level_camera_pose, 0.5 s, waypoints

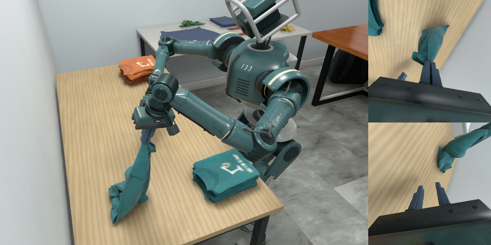R -163 715 992, -19 65 -74, -15 -76 -63, 30. L -120 551 702, -33 93 16, -87 -24 -43, 2. Base. Camera 1619, 0 57 82, 100 0 0
R459679498481565426485424437030 L470638425467593516413476457002 B500500500

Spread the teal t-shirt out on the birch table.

L469619436462592513413470462000
